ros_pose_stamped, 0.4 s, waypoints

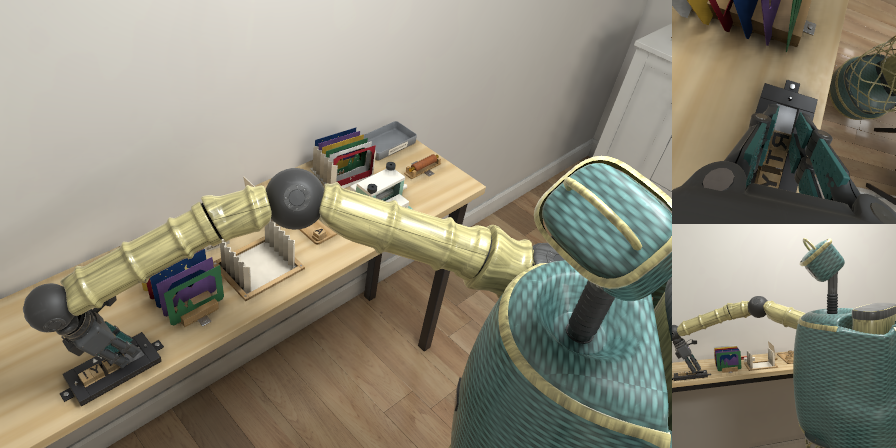R 886 21 49, -27 -35 -90, -80 60 1, 25. Base. Camera 327 723 1179, 13 -72 -68, -97 -23 6
pose: {position: {x: 0.8858, y: 0.0207, z: 0.0493}, orientation: {x: 0.438, y: -0.871, z: 0.098, w: 0.203}}
gripper: {position: 0.0251}
base: {forward: 0.0000, left: 0.0000, turn_left: 0.000}

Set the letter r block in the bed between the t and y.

pose: {position: {x: 0.8897, y: 0.0263, z: 0.0455}, orientation: {x: 0.438, y: -0.870, z: 0.097, w: 0.202}}
gripper: {position: 0.0204}
